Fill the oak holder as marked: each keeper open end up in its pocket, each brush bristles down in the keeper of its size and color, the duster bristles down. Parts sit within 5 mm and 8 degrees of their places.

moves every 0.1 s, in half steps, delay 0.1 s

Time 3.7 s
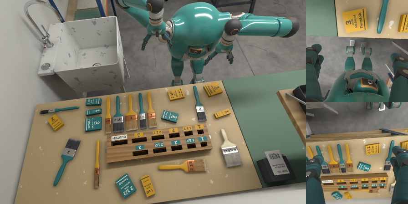C563 R497670421501600500600499509126t500425646i512574647m488574647e454637476 L583698416500600500400500491126t500575645i512426647m488426647e657653425

hold
R500492502e508486512 L500492502e498512490
R500476504498500500500e522460530 L500476502498500500500e492524476
R500462504e530438538 L500462502e486520474
R500460502e528434532 L500460500e486512478
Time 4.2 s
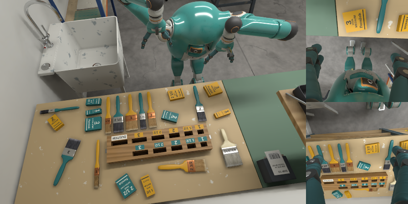C563 R497666421501600499600499509126t500425646i512574647m488574647e457634479 L583694416500600499400499491126t500575645i512426647m488426647e656655423

R500470498e516448514 L500472498e486512482
R500490494502500500500e506474500 L500492498502500500500e486526484
Le492524488
R500502498 L500502498
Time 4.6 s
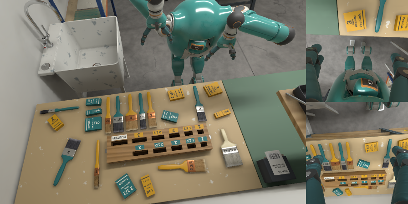C563 R498661421501600500600499509126t500425646i512574647m488574647e461623483 L583689416499600500400499491126t500575645i512426647m488426647e654659419

hold
hold
hold
B501498502
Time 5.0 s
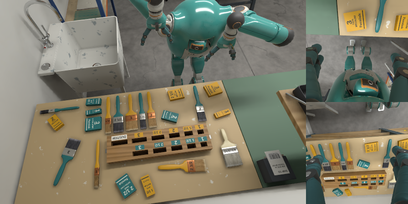C563 R498661421501600500600499509126t500425646i512574647m488574647e461623483 L583689416499600499400499491126t500575645i512426647m488426647e653660418

B503494507
L498500500 B505490512
B508485517
B511481523
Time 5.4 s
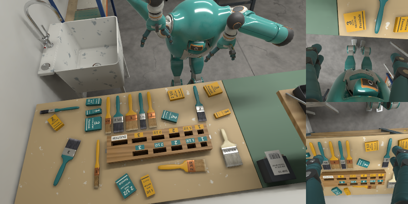C563 R497661418501600500599499512126t500425646i512574647m488574647e459623480 L583689414499600499401499489126t500575645i512426647m488426647e653660419

B513477528
B515473532
B517470535
B518468538
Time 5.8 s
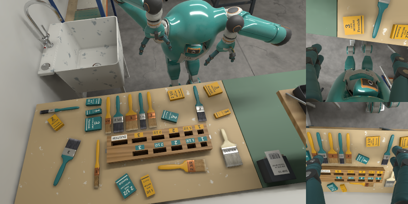C563 R495661405501600500598499521126t500425646i512574647m488574647e452623465 L581689409499600499402499480126t500575645i512426647m488426647e650660420

B519466541
B520465543
B521464544
B521464544
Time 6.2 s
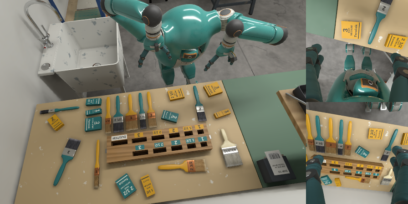C563 R495661387501600500595499533126t500425646i512574647m488574647e445623441 L579689402499600499405499468126t500575645i512426647m488426647e647660421

B521464544
B520464543
B519466541
B518468539
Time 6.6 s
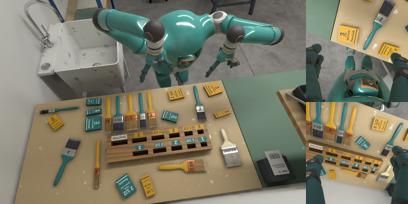C563 R496661367501600500589499545126t500425646i512574647m488574647e440623415 L578689393500600499410499456126t500575645i512426647m488426647e643660421

B517471535
B515474531
B513478527
B510481523
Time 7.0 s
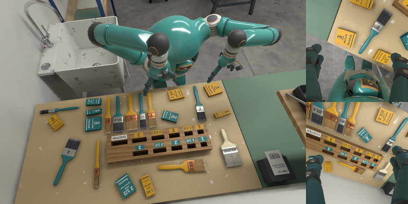C563 R500661352501600501584499554126t500425646i512574647m488574647e439623393 L578689387500600499415499447126t500575645i512426647m488426647e640660421

B508485518
B505490512
B503495507
hold
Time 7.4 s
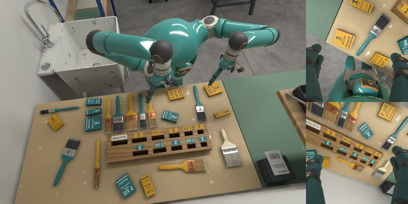C563 R502661345501600501582499558126t500425646i512574647m488574647e439623381 L579689384500600499418499443126t500575645i512426647m488426647e638660421

hold
hold
hold
hold
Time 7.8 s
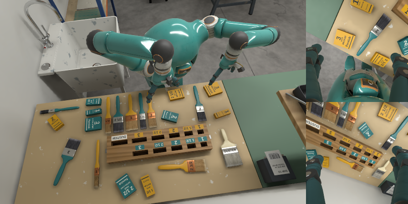C563 R502661346501600500581499558126t500425646i512574647m488574647e439623381 L579689384500600499418499442126t500575645i512426647m488426647e638660422

hold
hold
R492508488498490500500t500507500i500493500m500493500e488516476 L516500514500494500500t500492500i500508500m500508500e514490524
R482516472496476500500t500512500i500488500m500488500e476536452 L534502530498488500500t500488500i500512500m500512500e532476556
R472526456496458502500t500511500i500489500m500489500e470550442 L556506550498474500500t500489500i500511500m500511500e547464596
